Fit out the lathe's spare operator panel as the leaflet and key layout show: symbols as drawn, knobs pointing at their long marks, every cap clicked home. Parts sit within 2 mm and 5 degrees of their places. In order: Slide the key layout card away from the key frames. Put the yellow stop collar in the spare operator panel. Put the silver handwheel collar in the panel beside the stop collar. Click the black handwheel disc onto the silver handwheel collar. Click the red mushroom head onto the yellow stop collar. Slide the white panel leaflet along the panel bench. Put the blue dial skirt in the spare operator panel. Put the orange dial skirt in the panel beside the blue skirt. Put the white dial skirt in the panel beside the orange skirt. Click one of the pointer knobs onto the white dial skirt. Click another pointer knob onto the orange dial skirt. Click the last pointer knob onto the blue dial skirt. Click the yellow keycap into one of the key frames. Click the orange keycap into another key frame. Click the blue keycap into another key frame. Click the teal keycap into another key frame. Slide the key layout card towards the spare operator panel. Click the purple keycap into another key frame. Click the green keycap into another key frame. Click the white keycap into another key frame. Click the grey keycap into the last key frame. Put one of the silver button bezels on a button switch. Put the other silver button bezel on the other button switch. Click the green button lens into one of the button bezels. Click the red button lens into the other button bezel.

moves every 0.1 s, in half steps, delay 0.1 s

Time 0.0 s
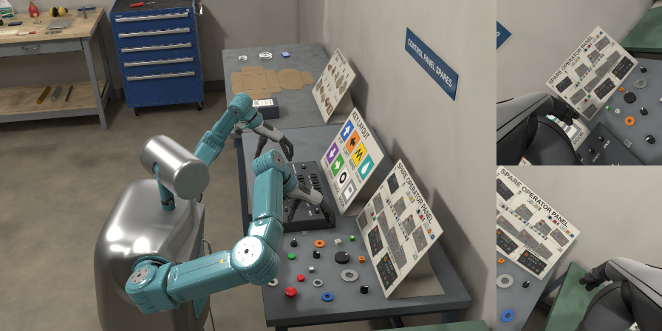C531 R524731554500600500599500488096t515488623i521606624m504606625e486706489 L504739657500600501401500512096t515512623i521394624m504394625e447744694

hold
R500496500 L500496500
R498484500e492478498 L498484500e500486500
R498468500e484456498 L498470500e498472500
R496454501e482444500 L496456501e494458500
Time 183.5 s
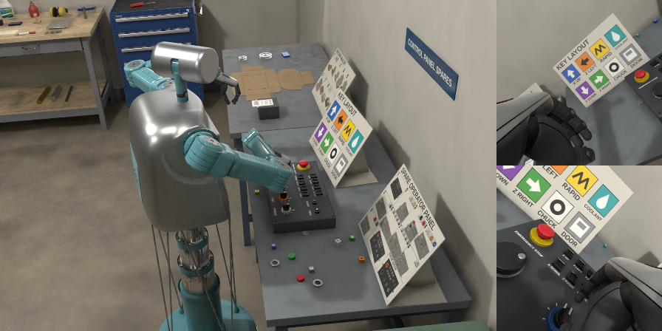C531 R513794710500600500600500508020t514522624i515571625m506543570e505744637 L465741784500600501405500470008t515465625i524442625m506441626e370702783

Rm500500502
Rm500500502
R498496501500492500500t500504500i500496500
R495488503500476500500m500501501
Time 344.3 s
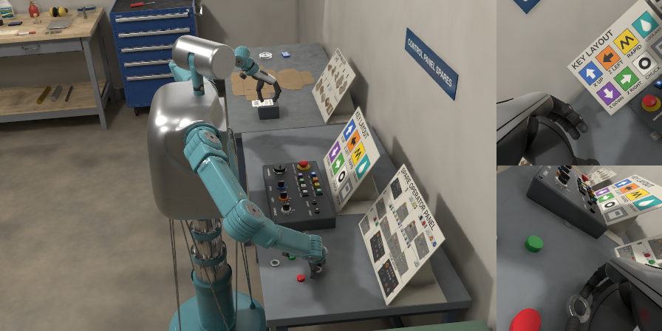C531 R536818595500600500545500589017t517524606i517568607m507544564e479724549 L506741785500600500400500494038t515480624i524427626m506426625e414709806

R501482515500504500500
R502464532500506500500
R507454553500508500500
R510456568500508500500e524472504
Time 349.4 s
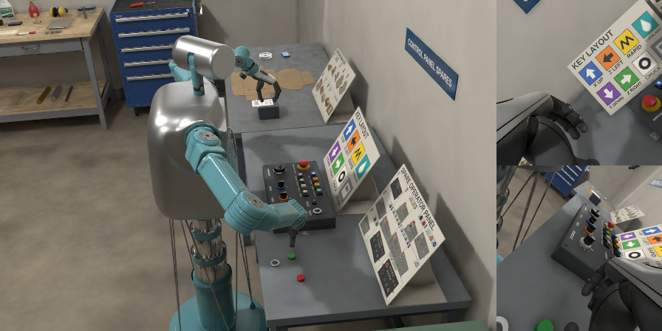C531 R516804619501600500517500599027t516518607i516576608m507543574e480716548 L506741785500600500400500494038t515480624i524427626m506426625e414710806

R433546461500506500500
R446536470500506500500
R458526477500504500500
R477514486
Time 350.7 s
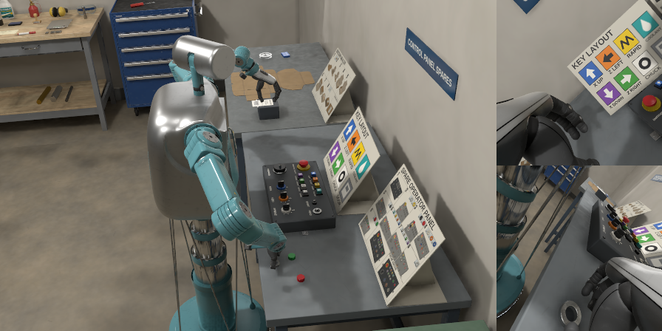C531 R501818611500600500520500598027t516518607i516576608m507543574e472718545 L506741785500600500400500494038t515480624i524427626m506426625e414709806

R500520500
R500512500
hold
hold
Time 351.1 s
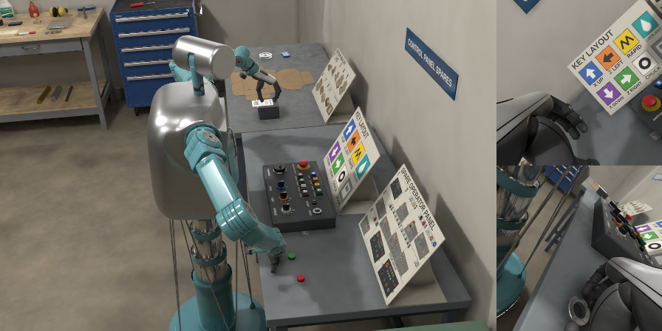C531 R501822611500600500520500598027t516518607i516576607m507543574e474720546 L506741785500600500400500494038t515480624i524427626m506426625e414710806

hold
Rt500505500i500496501
hold
Ri501495501
Ri501495501
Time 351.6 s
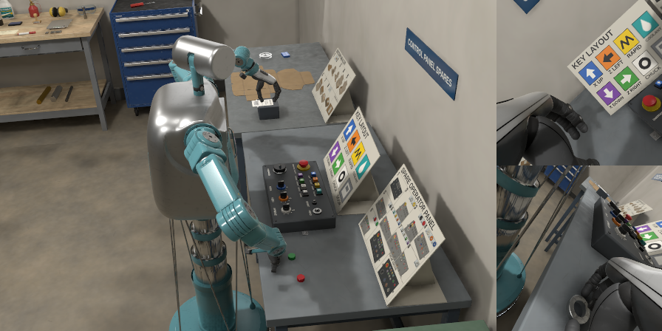C531 R501822611500600500520500598021t516522607i517573607m507543574e474720547 L506741785500600500400500494038t515480624i524427626m506426625e414710806

R499504498500500502500i501495501
Ri500495500
Rt500499500i499500500
Rt501502499i500499499m500500499
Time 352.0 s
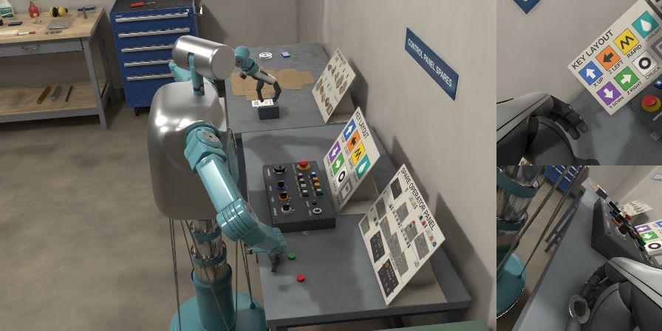C531 R501822611499600500520500598018t516522607i517568607m507543574e475720547 L506741785500600500400500494038t515480624i524427626m506426625e414710806

Rt501503499i500498499m500500497
R499502498t501504499
Ri500496500m500500497
Rm500500497
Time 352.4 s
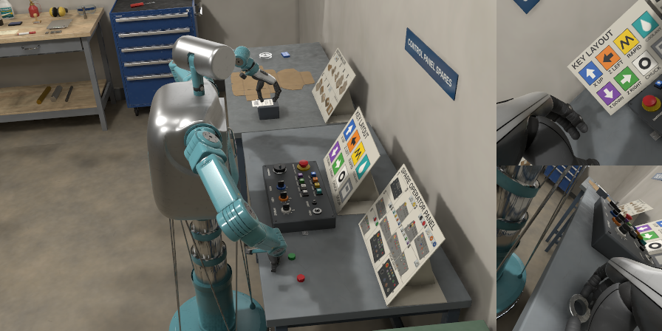C531 R501822611499600500520500598017t517524606i517569607m507543571e475720547 L506741785500600500400500494038t515480624i524427626m506426625e414710806

hold
Rm500500497
R499500498
R499496498t499502499m500500497
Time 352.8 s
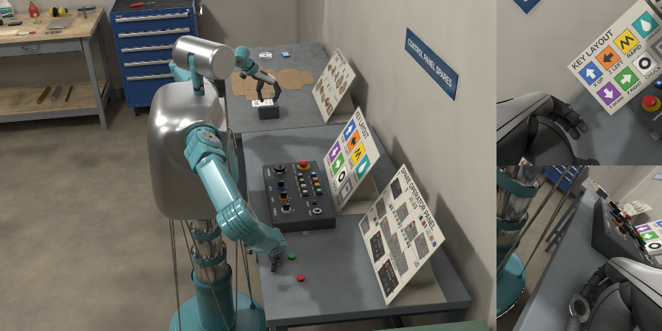C531 R501822611499600500520500598017t517524606i517568607m507543567e474720547 L506741785500600500400500494038t515480624i524427626m506426625e414710806

R500492498
R502488500
R502484500m500501499
R500482500
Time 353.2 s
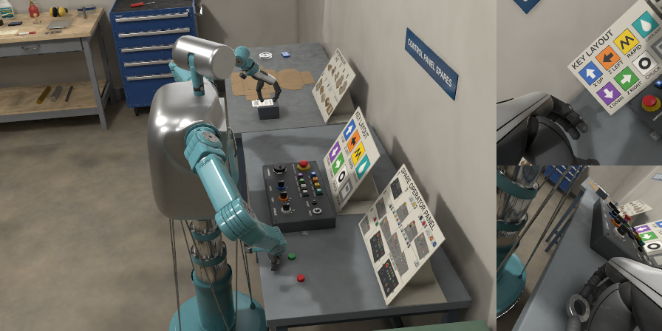C531 R501820611499600500520500598016t517525606i517569608m507543565e474719546 L506741785500600500400500494038t515480624i524427626m506426625e414710806

R498486500
hold
hold
hold
R507482512500506498500
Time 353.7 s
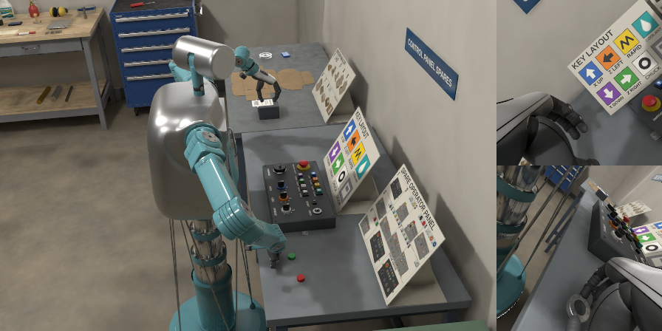C531 R501818611499600500520500598017t517525606i517569608m507544564e472718545 L506741785500600500400500494038t515480624i524427626m506426625e414710806

R516466527500512498500
R526460544500516500500
R536460556500516500500
R548460572500518500500t499501500i501495498
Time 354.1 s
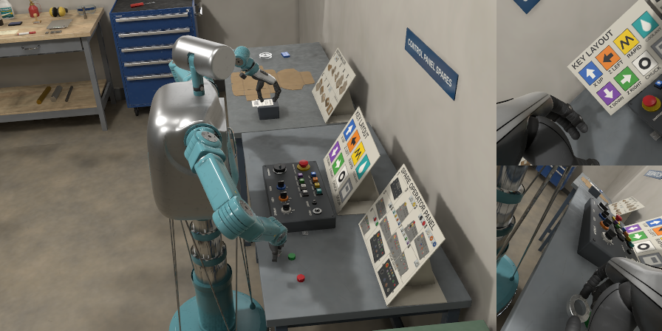C531 R504812616500600500527500596017t517525606i517569608m507544564e473717545 L506741785500600500400500494038t515480624i524427626m506426625e414710806

R554462581500518500500
R556468588500518500500
R558474591500518500500
R557478593500518500500
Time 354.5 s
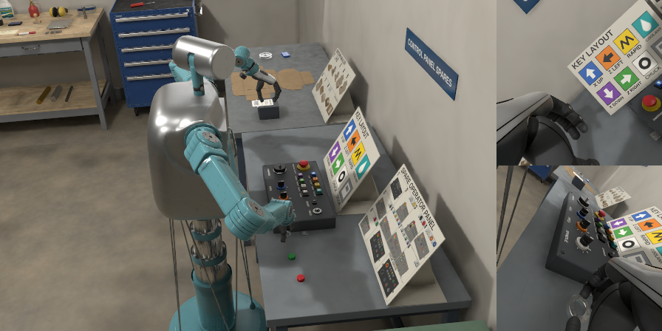C531 R514805632500600500538500592017t516524607i517568608m507544564e482723551 L506741785500600500400500494038t515480624i524427626m506426625e414710806

R557482593500518498500
R559486593500516498500e565536570
R559490593502516499500e563532578
R560494591502516499500
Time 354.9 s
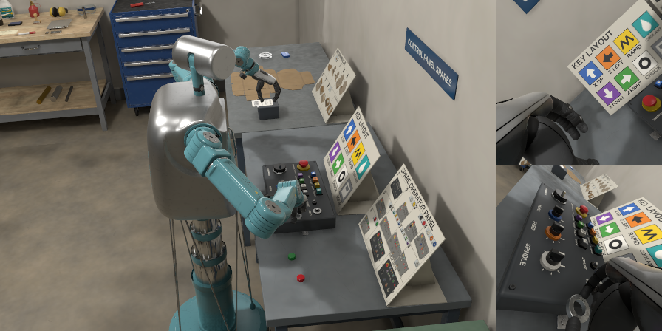C531 R526801652500600500550500587017t516524607i517568608m507544564e495732564 L506741785500600500400500494038t515480624i524427626m506426625e414710806

R556498588500518500500
R550500580500516500500
R544504571500516498500
R534510554500514498500
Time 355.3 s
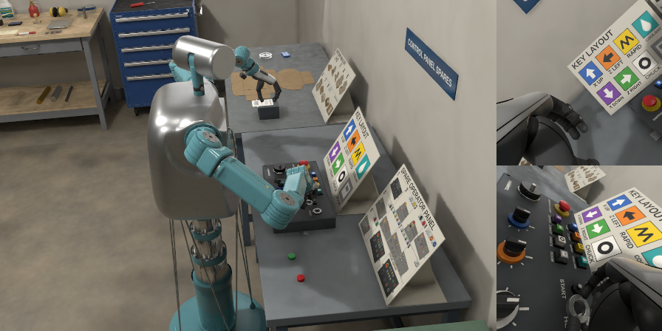C531 R538800670499600500560500580017t516524607i517568608m507544564e506738581 L506741785500600500400500494038t515480624i524427626m506426625e414710806

R525510539500512498500
R513508522500508498500
hold
hold
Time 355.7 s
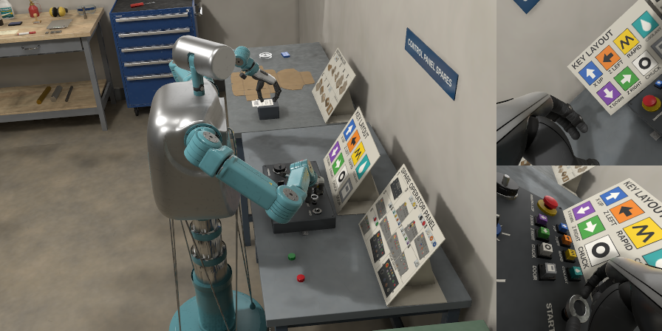C531 R544802679500600500566500575017t516524607i517568608m507544564e509742591 L506741785500600500400500494038t515480624i524427626m506426625e414710806

R500500500500500500500
R500500500
hold
R500502498
R503508497
R503514497
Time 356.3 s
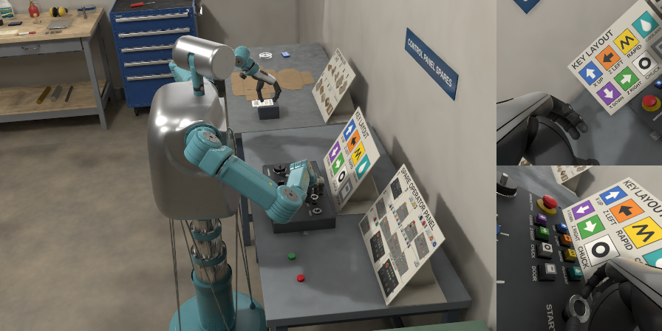C531 R544802679500600500567500575017t516524607i517568608m507544564e508742591 L506741785500600500400500494038t515480624i524427626m506426625e414710806

R500518500
R500520502
R500518500
R500516498
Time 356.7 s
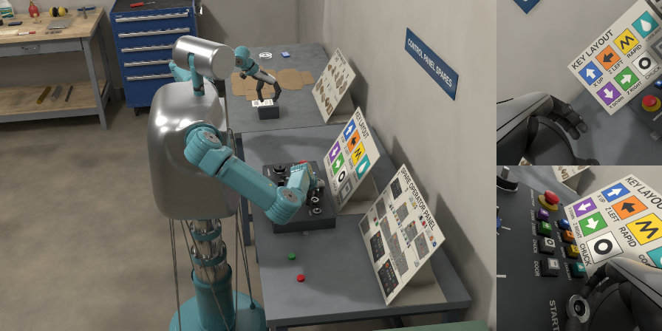C531 R544806679500600500567500575017t516524607i517568608m507544564e508743592 L506741785500600500400500494038t515480624i524427626m506426625e414710806

R500512500
R500506500
hold
hold
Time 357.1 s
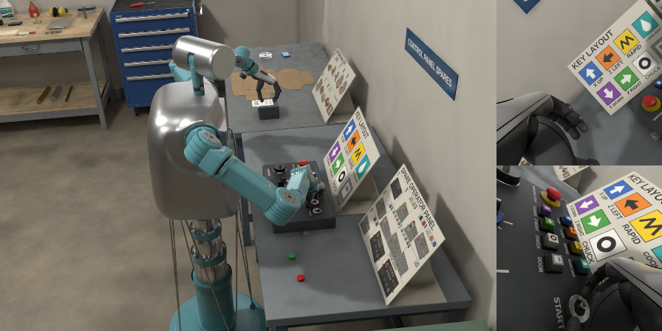C531 R544808679500600500567500575017t516524607i517568607m507544564e507744592 L506741785500600500400500494038t515480624i524427626m506426625e414710806

Ri500498499
R500498500t499500500i500499500
Rt500499500i500501500
Rt500498500i500502500
R500494500t500497500i500502500
R500486500t500497500i500503500e507488498
R500478500t499495500i499505500m500499504
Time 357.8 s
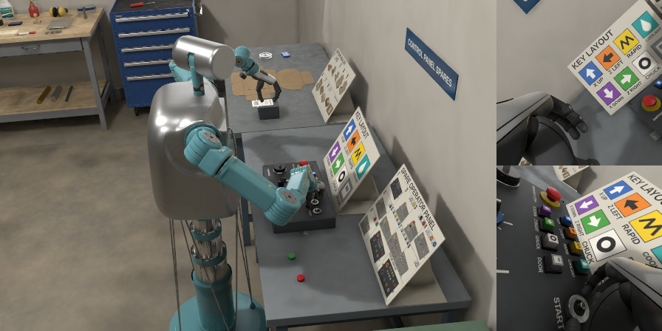C531 R544807679500600500567500575020t516522607i517570608m507544564e507744592 L506741785500600500400500494038t515480624i524427626m506426625e414710806

R500476500t500497500m500500506
R500486500m500500506
R500494500i500501500m500500505
Rm500500504
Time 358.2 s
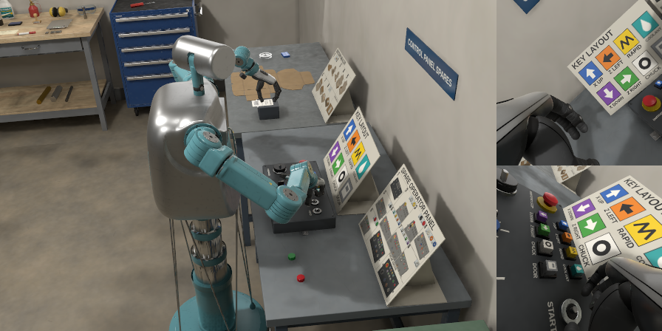C531 R544803679500600500567500574027t516518607i516575608m507544570e508742591 L506741785500600500400500494038t515480624i524427626m506426625e414709806

hold
hold
R500476500
R500454500
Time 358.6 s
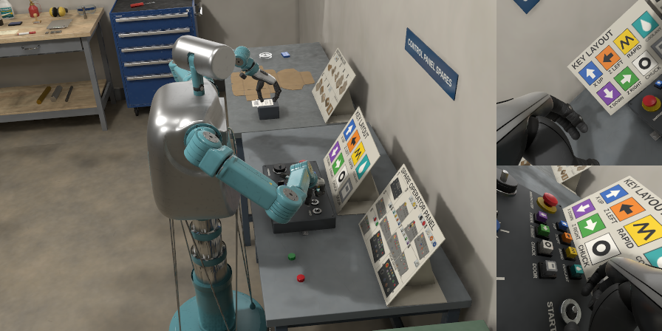C531 R544803679500600500567500575027t516518607i516575608m507544574e508742591 L506741785500600500400500494038t515480624i524427626m506426625e414709806

R500446500
R500452500
R500470500
R500490500
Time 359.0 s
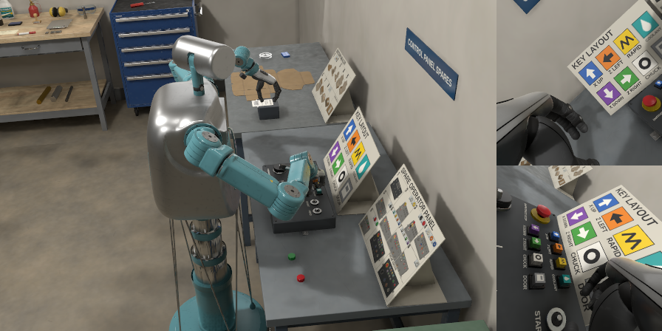C531 R544792679500600500567499574027t516518607i516575608m507544574e510738590 L506741785500600500400500494038t515480624i524427626m506426625e414709806

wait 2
R500500500i500501502
Rt501495508i498507510
Rt502486515i498518516
Rt500476515i499523513
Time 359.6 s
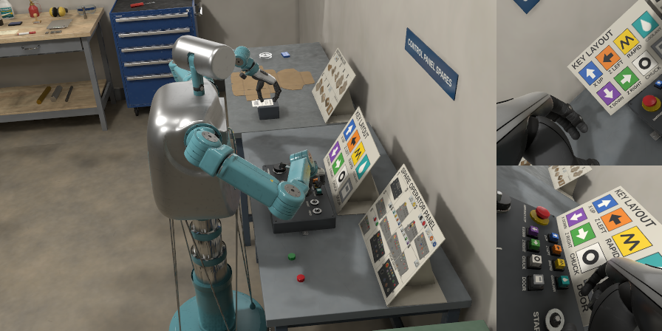C531 R544792679500600500567500575032t517515612i515581615m507544574e511737589 L506741785500600500400500494038t515480624i524427626m506426625e414709806

Rt498476508i501517506
Rt500484501
Rt499493499i501504499
hold
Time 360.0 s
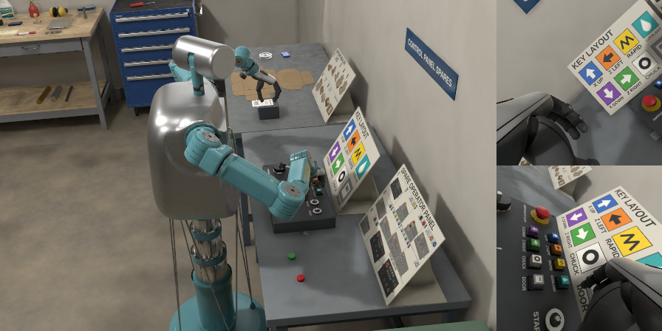C531 R544792679500600500567500575069t517489623i515602625m507544574e511737589 L506741785500600500400500494038t515480624i524427626m506426625e414709806

hold
Rt499500500
hold
R498494493500502500500t500505501i500495501
R491482479500506500500t500511501i500489501
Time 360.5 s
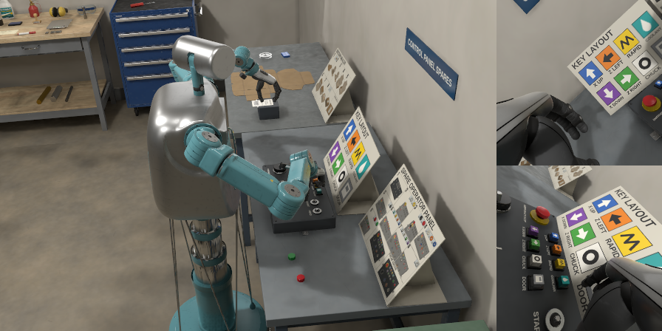C531 R544792678500600500567500574071t515488623i515605624m507544574e511737589 L506741785500600500400500494038t515480624i524427626m506426625e414709806

R482476458500508500500t500511501i500487501
R471482435500510500500t500513500i500491499e474484438
R463496419500510500500t500512500i500491499
R457508409500510502500t500512500i500489500
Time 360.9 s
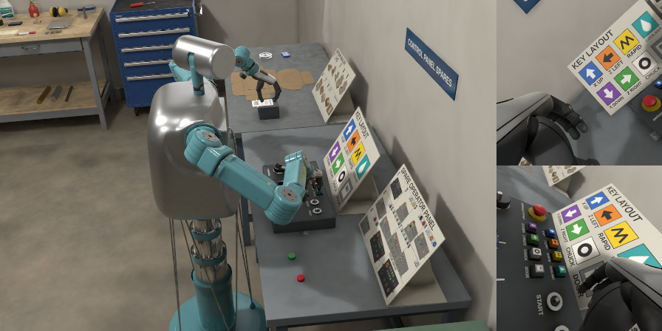C531 R539788668501600500571499570049t516503624i515589625m507544574e508735581 L506741785500600500400500494038t515480624i524427626m506426625e414709806

R456518405500510502500t500513500i500487500
R456524403500510500500t500511500i500488500
R456532405500510500500t500510500i500495500
R457538407500508502500t500502500i500495500
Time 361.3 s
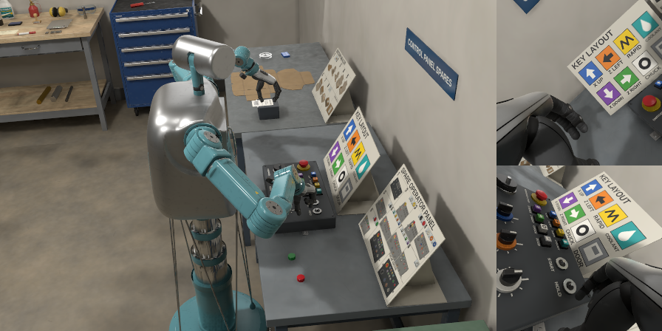C531 R530792648501600500576499565027t516517624i515574625m507544574e495733564 L506741785500600500400500494038t515480624i524427626m506426625e414709806

R459540409500508502500t500502500
R461542410500510502500t500499500i500499500
R461544418500508500500t500505499i500496499m500500499
R466542428500508500500t500502500i500499500m500500501
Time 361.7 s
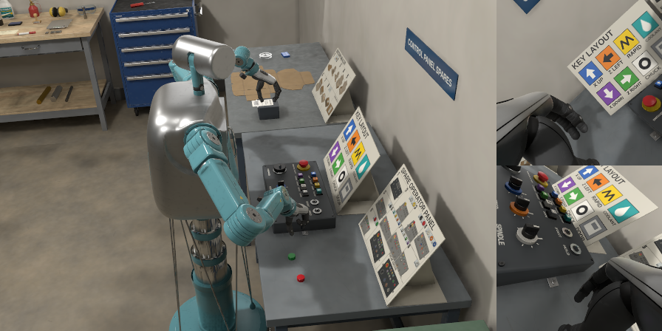C531 R522801629500600500580500560023t515520624i515572625m507544574e479729551 L506741785500600500400500494038t515480624i524427626m506426625e414709806

R473538442498508500500t500502500i500498500m499500500
R480534458500508502500t500505499i500495499m500500498
R488524474t499500500i500501500m500500501
R495512486500502500500t500499500m500500501
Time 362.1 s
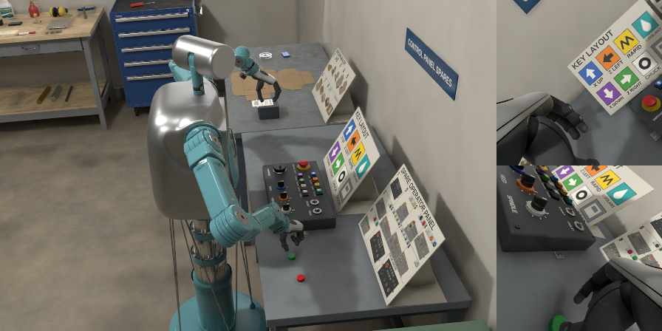C531 R516808618499600500583500555016t516524624i516568625m506544573e470725546 L506741785500600500400500494038t515480624i524427626m506426625e414709806

hold
hold
hold
R500510502
R500522502
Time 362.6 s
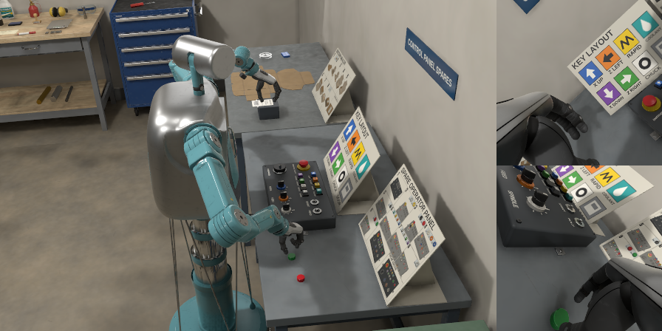C531 R516809617500600500583500555020t515522624i516571625m506544574e469725546 L506741785500600500400500494038t515480624i524427626m506426625e414709806

R500532502e510516509
R502532500
R502528500
R498522500
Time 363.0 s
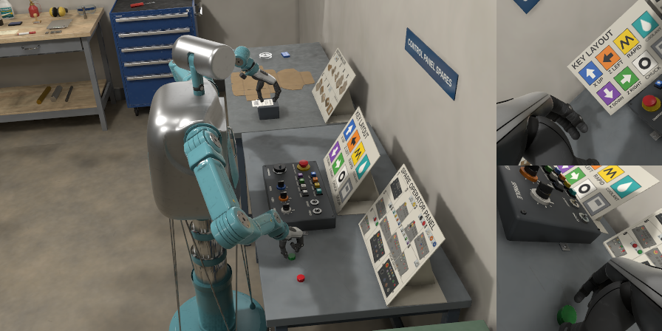C531 R516815618500600500583500555020t515522624i516571625m506544574e470728548 L506741785500600500400500494038t515480624i524427626m506426625e414709806

R498512500
R500504500
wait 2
R500500500t500504500i500497500
hold
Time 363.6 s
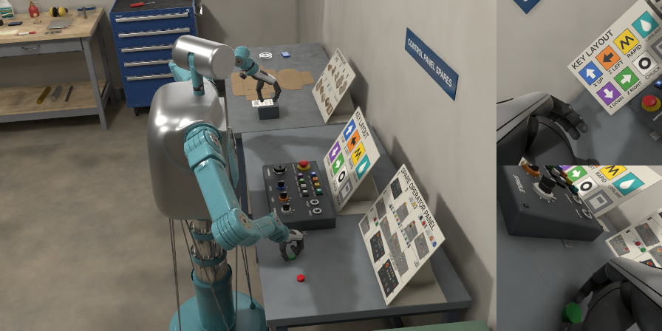C531 R516817618500600500583500555020t515522624i516571625m506544574e470729548 L506741785500600500400500494038t515480624i524427626m506426625e414709806

Rt500504500i500496500
Rt500503500i500496500
Rt500503500
Rt500503500i500496500
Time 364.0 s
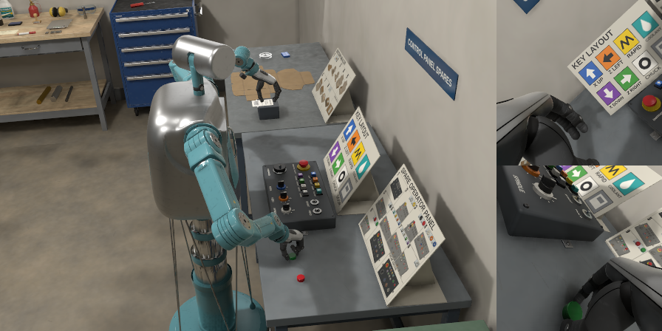C531 R516817618500600500583500555014t516527624i516567625m506544574e470729548 L506741785500600500400500494038t515480624i524427626m506426625e414709806

Rt500499500i500499500
Rt500503499i500495499m500500498
R499500498t500504499m500500497
Rt500505499i500495499m500500497
R500496500m500500497
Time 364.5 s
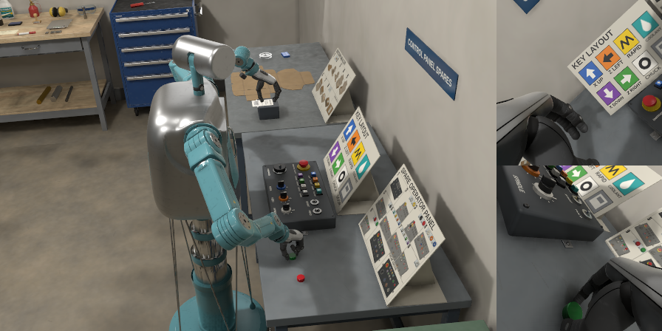C531 R516817618500600500583500555012t516527624i515566625m506544572e470729548 L506741785500600500400500494038t515480624i524427626m506426625e414709806

R501492502m500500497
R502488500t500505499m500500497
R500486500m500500497
R500484500
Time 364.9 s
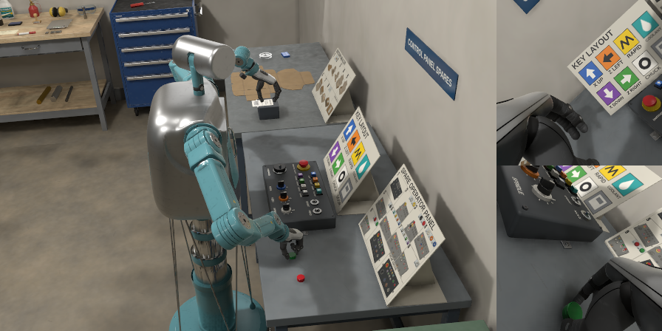C531 R516816618500600500583500555012t515528624i515566625m506544569e470728548 L506741785500600500400500494038t515480624i524427626m506426625e414709806

R500482500498500500500
R500488500
hold
hold
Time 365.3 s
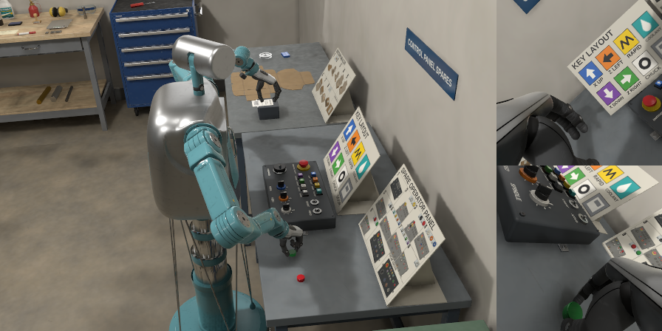C531 R516812618500600499583500555012t515528624i515566625m506544567e470727547 L506741785500600500400500494038t515480624i524427626m506426625e414709806

R505482512
R512466526502500500500
R521456547
R528454563
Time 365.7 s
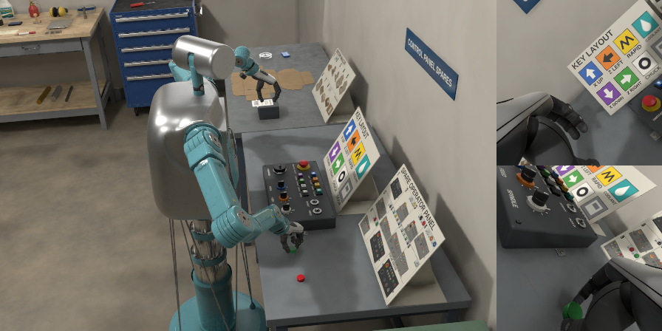C531 R517809620500600500583500555012t515528624i515566625m506544567e471727547 L506741785500600500400500494038t515480624i524427626m506426625e414709806

R535456577
R540462586e570534548
R543468593e577538562
R544474595e573538570
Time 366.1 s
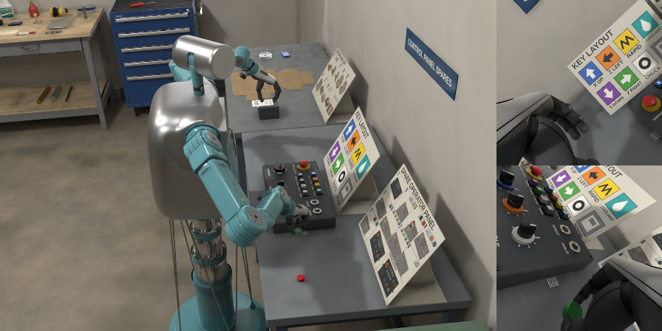C531 R524800635500600500583500555012t515528624i515566625m506544567e482732554 L506741785500600500400500494038t515480624i524427626m506426625e414709806

R544482597e571536579
R544486597e568530585
R544492597e561526587
R543496593e552520589
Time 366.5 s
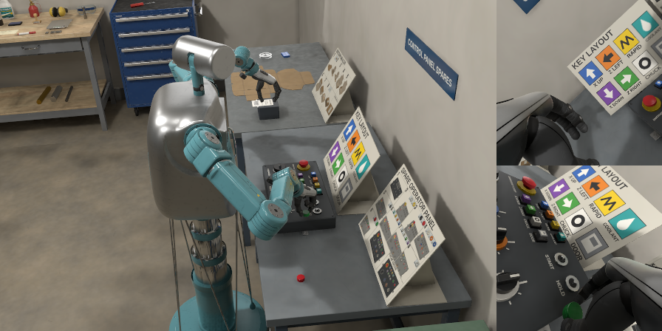C531 R533796655499600500583501555012t515528624i515566625m506544567e497739570 L506741785500600500400500494038t515480624i524427626m506426625e414709806

R537500583500500498500e541516582
R532502572e532512572
R525508558
R520512542
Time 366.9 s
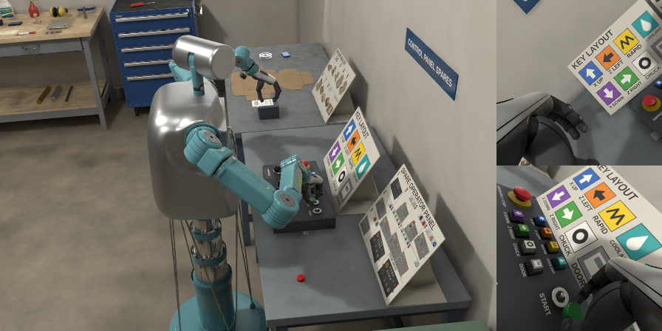C531 R541796673500600500583500555012t515528624i515566625m506544567e506743588 L506741785500600500400500494038t515480624i524427626m506426625e414709806

R511508523
hold
hold
hold
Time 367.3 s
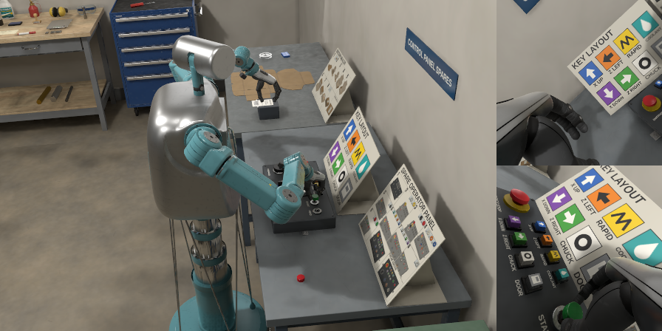C531 R544797679500600500583500555012t515528624i515566625m506544567e508744594 L506741785500600500400500494038t515480624i524427626m506426625e414709806

R500504500
R498510501
R498512501
R498512501
